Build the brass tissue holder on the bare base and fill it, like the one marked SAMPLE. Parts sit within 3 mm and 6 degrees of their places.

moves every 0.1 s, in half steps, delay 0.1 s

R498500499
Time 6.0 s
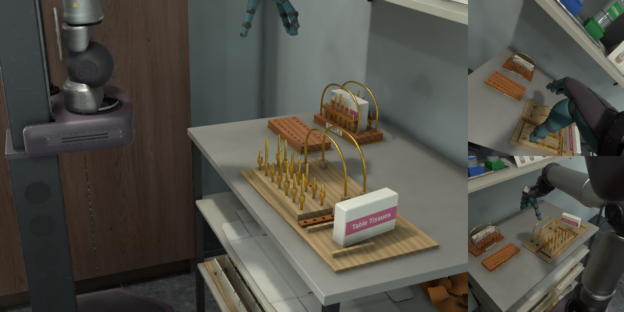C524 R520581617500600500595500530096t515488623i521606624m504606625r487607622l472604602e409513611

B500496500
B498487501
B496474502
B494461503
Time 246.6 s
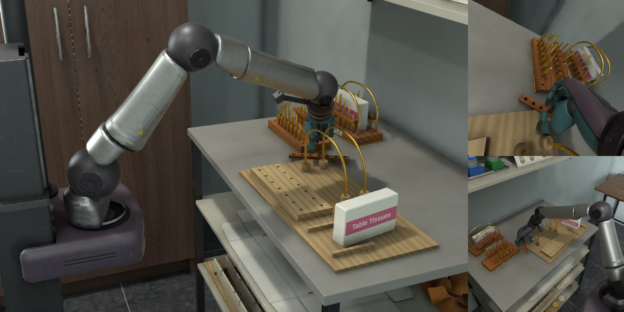C524 R551659617498600500516501599015t517525606i517568608m506543574r490540566l479539559e479574550

R498494499
hold
hold
hold
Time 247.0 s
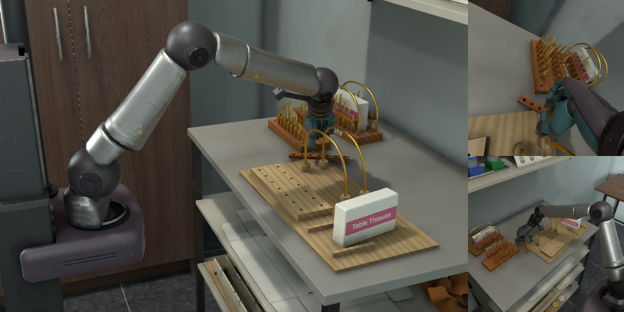C524 R551657617498600500516501599015t517525606i517568608m506543574r490540566l479539559e479574550

R498492499
R498484499
R498478499
R498476499
R498482499
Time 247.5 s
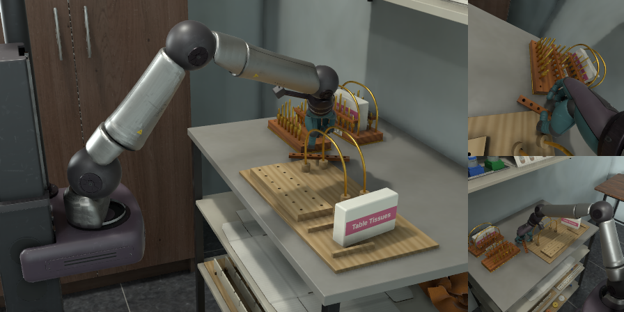C524 R551655617498600500516501599015t517525606i517568608m506543574r490540566l479539559e478573550

R498488499501500498500
hold
hold
hold
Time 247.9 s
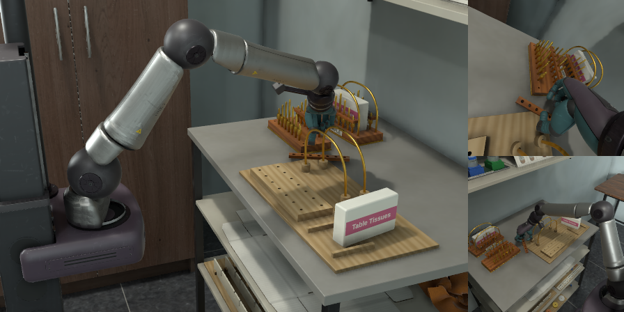C524 R551653617498600500516500599015t517525606i517568608m506543574r490540566l479539559e477573550

hold
Rt500499501i500502502m500500501
Rt501494509i499509511m499501512
Rt500481516i501523517m499514534
Rt501471516i503531513m499537546
Rt498470508i506525505m501557537
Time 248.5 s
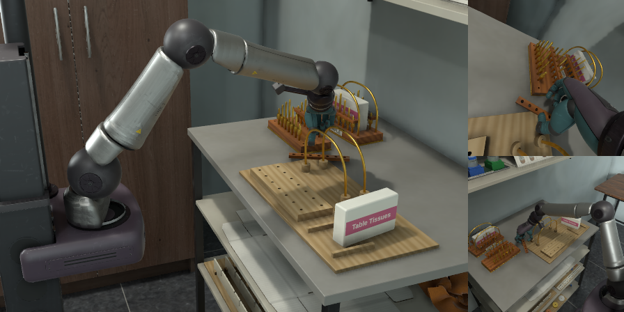C524 R551653617499600500516500599029t518518616i516580620m505545589r490540566l479539559e477573550

Ri503513500m501543517
Rt497491498i504505499m501527502
Rm501512499
hold
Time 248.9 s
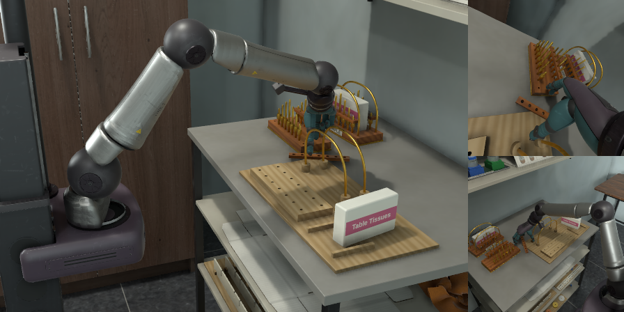C524 R551653617499600500516500599096t516489623i522605625m506599626r490540566l479539559e477573550

hold
Rm500501500
hold
R498494499
R498480499
R498456499
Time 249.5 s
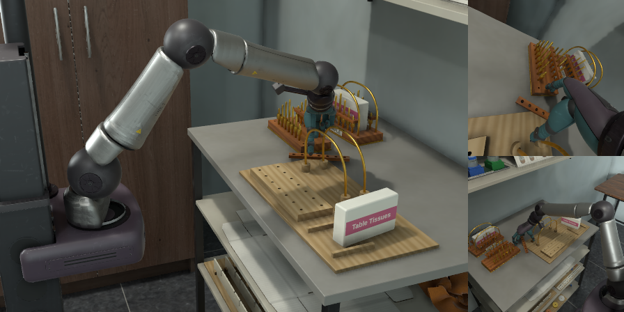C524 R551653617499600500516500599096t515488623i524604625m507606625r490540566l479539559e477573550

R498422499
R507398498t500513502i500492501m500492500
R525400494498498499500t500517501i500488500m500488500
R549430490t500515501m500488500
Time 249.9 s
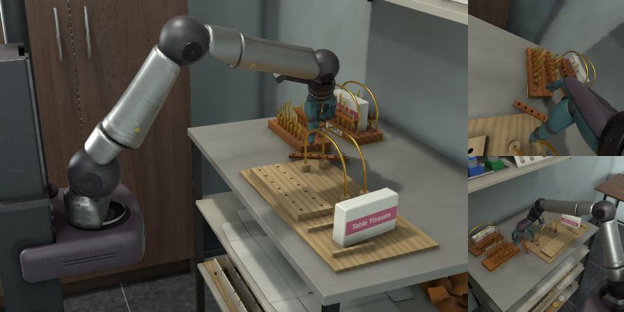C524 R551644617499600500517500599096t515490623i524602626m507604625r490540566l479539559e475571550

R571484484498498499500t500511500i500496498m500488500
R581532484501498498500t500513500i500492499m500488500
R571566484501498498500t500514500i500488500m500488500
R553572488t500512500i500488500m500488500
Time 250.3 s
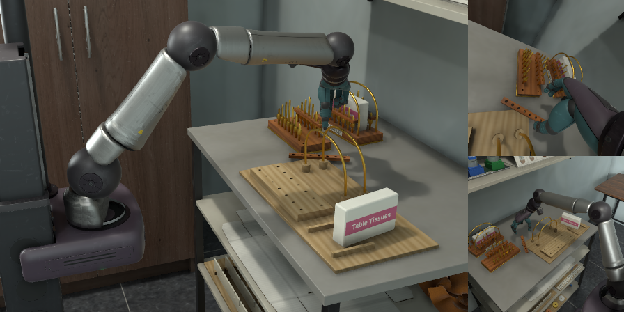C524 R560638616499600500515501599065t515509624i523590625m507588625r490540566l479539559e480575551

R529556492t500510500i500488500m500488500
R512532494t500499500m500492500
Rt501502500i500497500m500498500
Rt500502500i500495500m500496500
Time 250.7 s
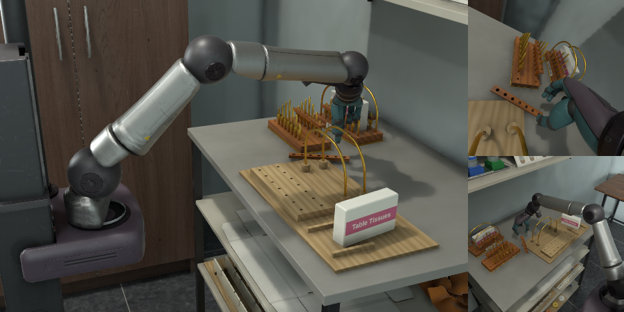C524 R567647615500600500515500599037t515522625i523574625m506574625r490540566l479539559e487581552

Ri500499500m500498500
Rt500501500
Rt500503500i500499500m500499500
Rt500501500i500499500
R498502499t500503500i500498500m500498500
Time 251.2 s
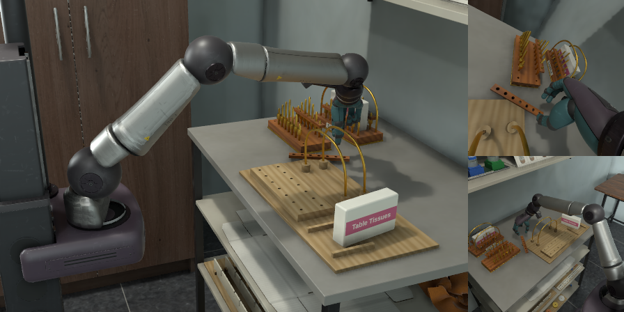C524 R567648614500600500515500599032t515524625i523572625m506571625r490540566l479539559e487581551

R498514499t500500499m500499500
R497534500t500499500i500499500
R497560500t500499500
R496576499
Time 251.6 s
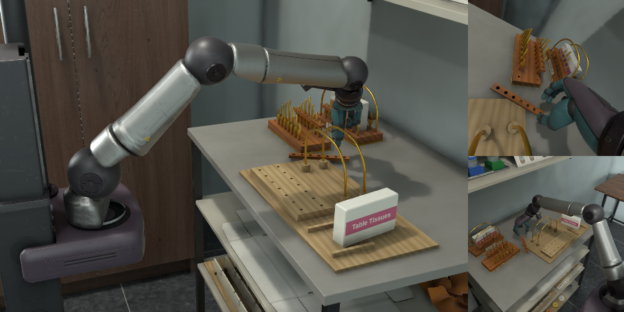C524 R567651614500600500515500599030t515524624i523570625m506569625r490540566l479539559e487582551

R497572498
R497552498
R498530499
R497516500
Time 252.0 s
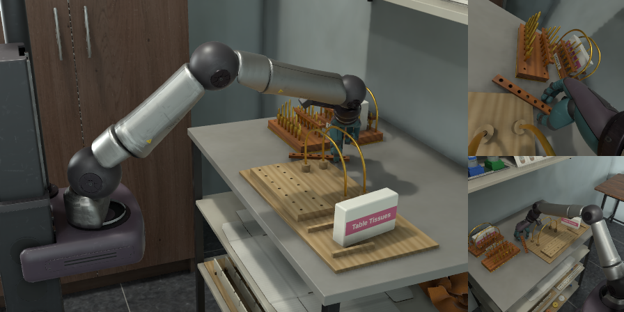C524 R567661614500600500515500599031t515524624i523570625m506569625r490540566l479539559e490584551

hold
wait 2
Rt500502500i500498500m500498500
R497498498t500505500i500495500m500495500
Rt500505500m500495500
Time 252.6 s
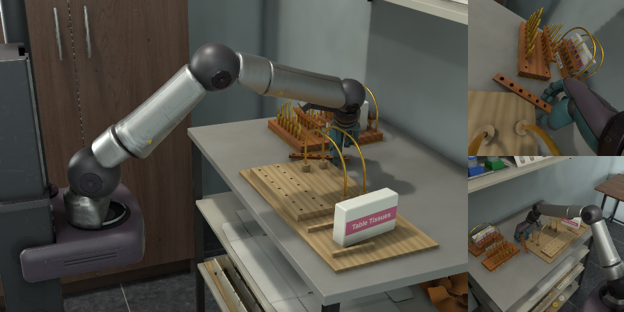C524 R567663615500600500515500599030t515524624i523570625m506569625r490540566l479539559e490585551

Rt500505500i500495500m500495500
Rt500504500i500495500m500495500
Rt500504500i500495500m500495500
Rt500504500i500495500m500495500
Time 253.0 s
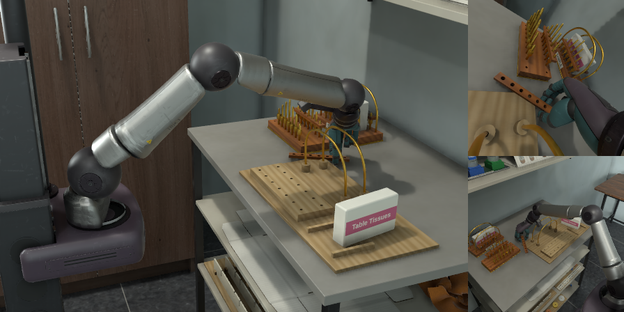C524 R567663614500600500515500599018t515530624i523563625m506563625r490540566l479539559e490584551

Rt500501500i500499500m500499500
R498496499t500506498i500498499m500498498l500500499
R498490499t501511496i499496498m500496497r500500497l500500497
R498482499t501512496i499495498m499495497l501500497
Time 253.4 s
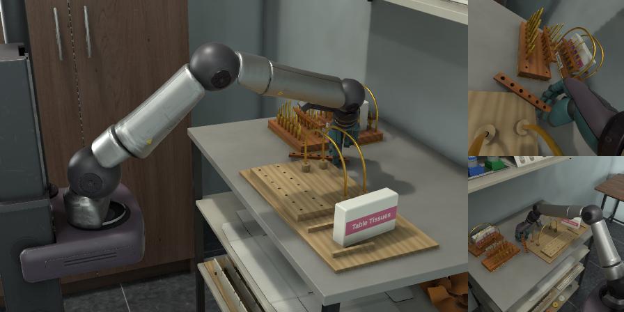C524 R567663614500600500515500599015t515531625i524561626m507561626r490540566l479539559e490584551

R497466500
R497454500i499494498m499494498r500500497l501501498
R497458500l500500498
R498470499r500500497l500500498
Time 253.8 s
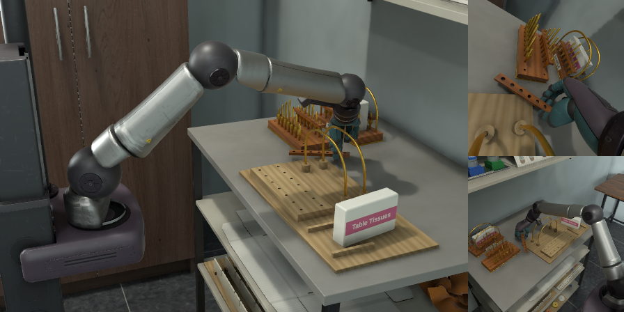C524 R567659615500600500515500599013t515532624i523561625m506561625r491540562l479540556e489583551

Rm500495498r500500497l500500498
hold
Rr499501497l500501498
hold
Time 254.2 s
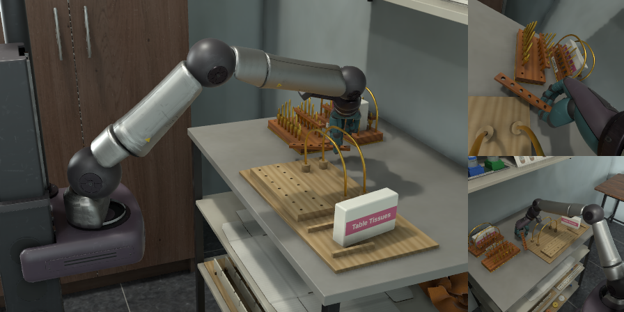C524 R567655614500600500515500599013t515532624i523561625m506560625r491540559l479540553e488582551

hold
R498480499r500501499l500501499
R496458502500502500500
R490420510500510500500
